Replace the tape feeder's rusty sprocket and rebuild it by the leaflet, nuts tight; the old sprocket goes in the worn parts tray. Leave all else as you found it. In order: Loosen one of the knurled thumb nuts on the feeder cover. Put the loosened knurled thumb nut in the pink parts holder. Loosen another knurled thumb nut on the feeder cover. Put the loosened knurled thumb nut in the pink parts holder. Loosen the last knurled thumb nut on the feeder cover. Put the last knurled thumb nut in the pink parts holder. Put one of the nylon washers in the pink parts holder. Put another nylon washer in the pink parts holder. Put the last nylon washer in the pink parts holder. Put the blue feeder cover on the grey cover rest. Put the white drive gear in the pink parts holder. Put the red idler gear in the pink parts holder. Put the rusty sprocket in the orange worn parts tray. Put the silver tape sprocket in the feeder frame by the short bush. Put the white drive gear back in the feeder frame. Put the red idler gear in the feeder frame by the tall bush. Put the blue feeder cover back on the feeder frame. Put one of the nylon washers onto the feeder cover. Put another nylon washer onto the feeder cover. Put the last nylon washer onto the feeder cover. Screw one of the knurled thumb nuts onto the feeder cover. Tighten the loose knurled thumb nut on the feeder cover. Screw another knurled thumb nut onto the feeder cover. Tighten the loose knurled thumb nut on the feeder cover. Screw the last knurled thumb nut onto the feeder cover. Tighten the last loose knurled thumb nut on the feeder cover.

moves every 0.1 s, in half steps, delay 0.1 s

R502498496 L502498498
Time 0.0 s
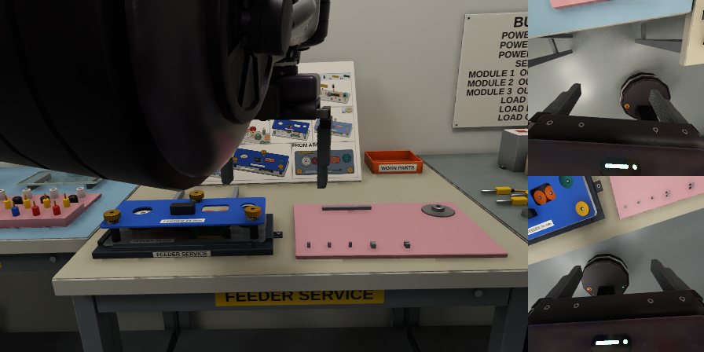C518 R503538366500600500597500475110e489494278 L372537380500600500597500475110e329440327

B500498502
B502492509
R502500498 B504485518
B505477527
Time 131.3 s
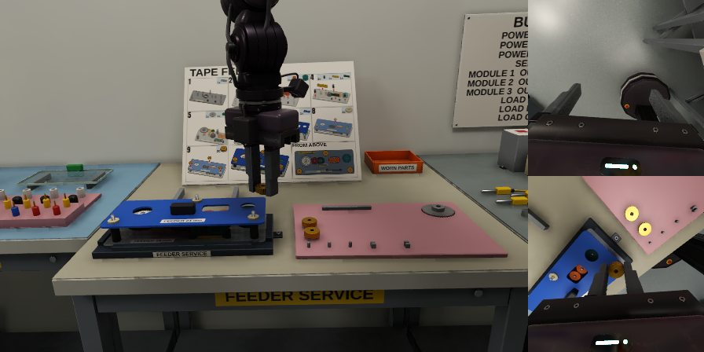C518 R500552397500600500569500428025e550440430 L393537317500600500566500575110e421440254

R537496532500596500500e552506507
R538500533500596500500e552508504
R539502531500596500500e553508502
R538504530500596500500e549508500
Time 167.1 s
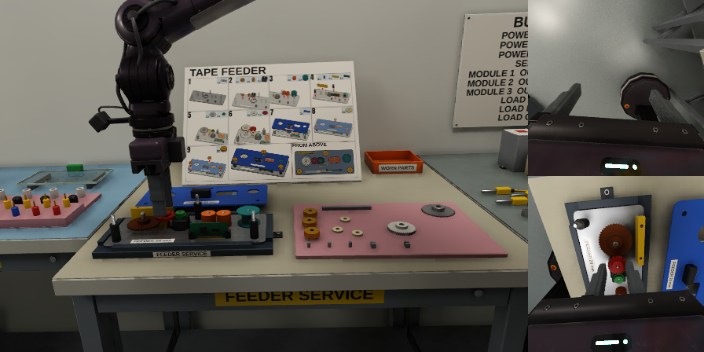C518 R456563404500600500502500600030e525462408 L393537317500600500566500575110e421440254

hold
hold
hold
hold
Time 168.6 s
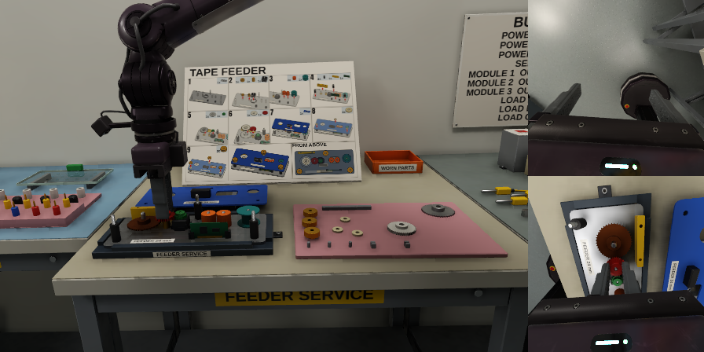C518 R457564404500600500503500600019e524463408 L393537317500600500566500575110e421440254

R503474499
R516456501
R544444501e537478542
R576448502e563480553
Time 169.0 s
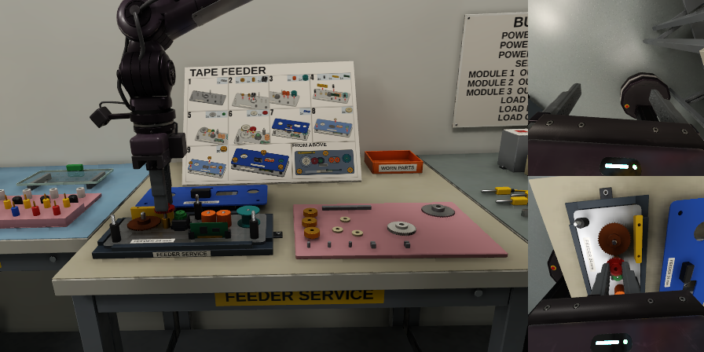C518 R457559404500600500503500600019e527462411 L393538317500600500566500575110e421440254

R605468502e587488554
R622488500e601496546
R627498501
R625500500
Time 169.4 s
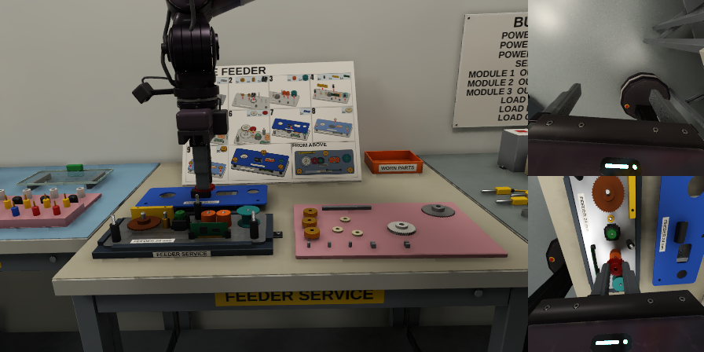C518 R474551404499600500503500600019e546458423 L393537317500600500566500575110e421440254

R625500500
R625500500
R625500500
R626500502
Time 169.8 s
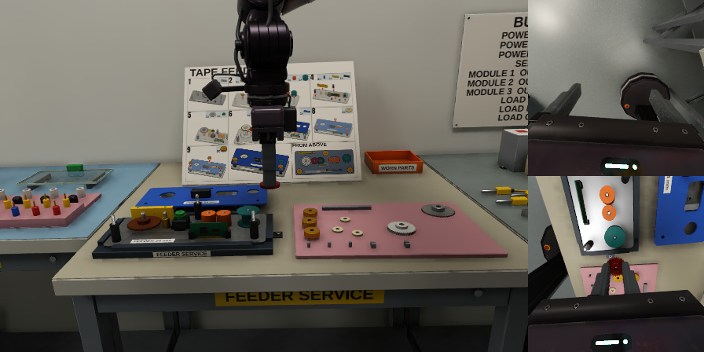C518 R505551404500600500503500600019e571456427 L393537317500600500566500575110e421440254

R627502501
R620514499
R610538500
R587560500
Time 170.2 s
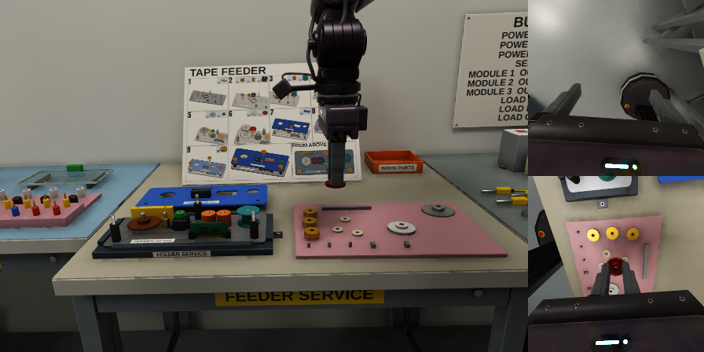C518 R532553405500600500503500600019e595447424 L394537317500600500566500575110e421440254

R548574502
R519570500
R506548499e479522503
R501524498
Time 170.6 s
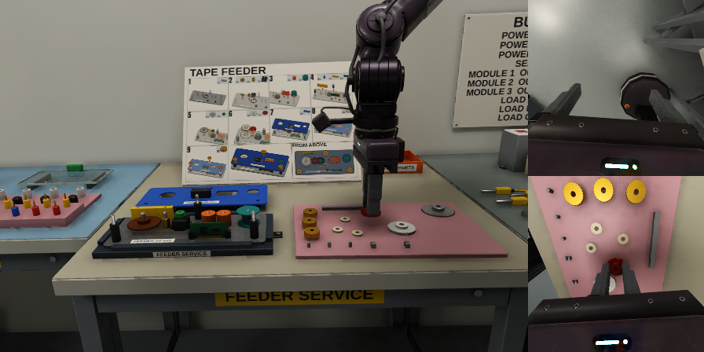C518 R545567405500600500503500600019e600448422 L394537317500600500566500575110e421440255

hold
hold
hold
hold
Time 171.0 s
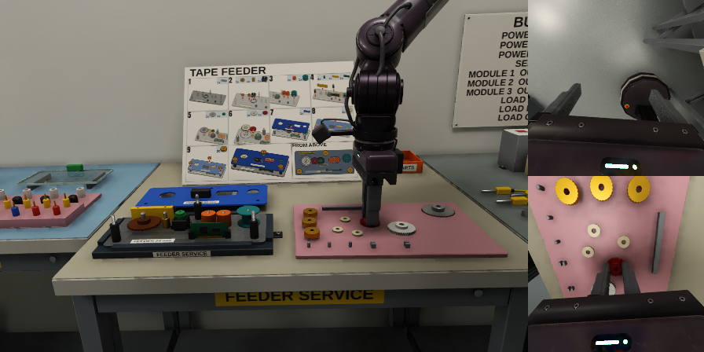C518 R545570405500600500503500600019e599449422 L394537317500600500566500575110e421440254

hold
R503500499500500500513
hold
hold
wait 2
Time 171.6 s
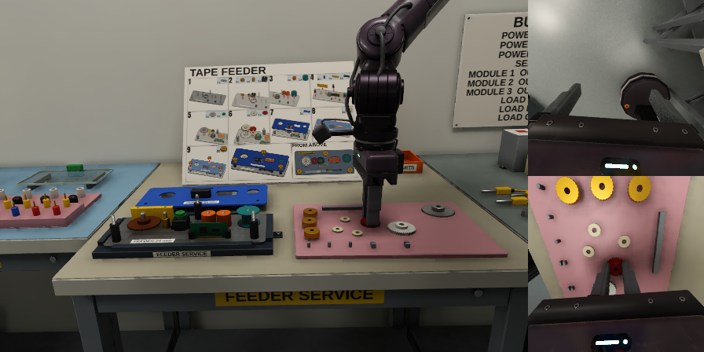C518 R545571405500600500503500600019e599449422 L393537317500600500566500575110e421440254

hold
R500496500
R498476499
R497450498
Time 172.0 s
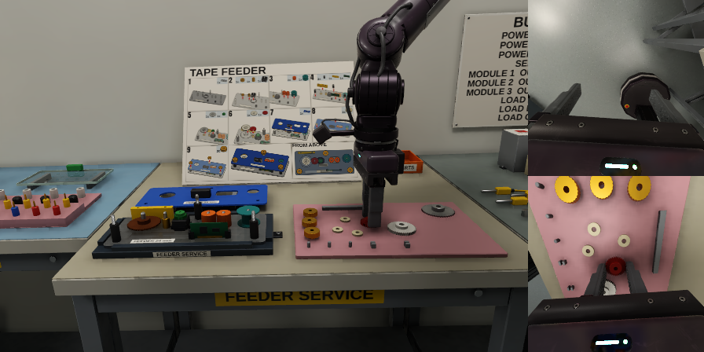C518 R545570405500600500503500600032e599449422 L394537317500600500566500575110e421440254

R476426497
R452416498
R418436499
R393466497
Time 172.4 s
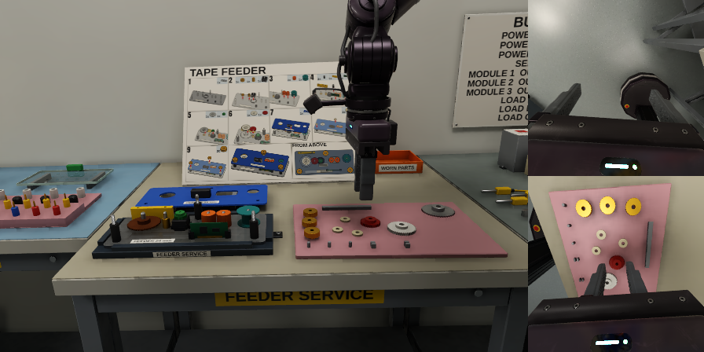C518 R539556405499600500503500600032e600445423 L394537317500600500566500575110e421440254

R382486497e392542522
R379496498
R381498499
R384498497
